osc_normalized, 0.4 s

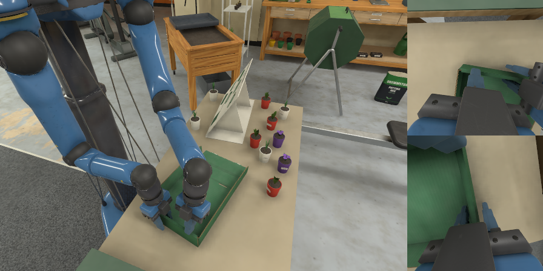R 441 -197 824, 17 -1 -98, -3 -100 0, 34. L 551 -194 877, -1 -28 -96, -100 3 0, 0. Base. Camera 792 -466 1573, -41 64 -65, 85 52 -3

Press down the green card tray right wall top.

[-0.002, -0.001, 0.141, 0.000, 0.000, 0.000, 0.28, -0.003, -0.002, 0.116, 0.000, 0.000, 0.000, 0.99, 0.000, 0.000, 0.000]
